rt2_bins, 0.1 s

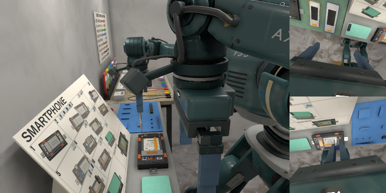R 392 -79 968, 0 1 -100, 11 -99 -1, 13. L 300 315 1051, 0 0 -100, 0 -100 0, 110. Base. Camera 368 562 1248, 1 -94 -35, -100 1 -5

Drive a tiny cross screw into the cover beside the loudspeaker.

0 128 128 128 128 128 128 255 128 128 128 128 128 128 0 128 128 128
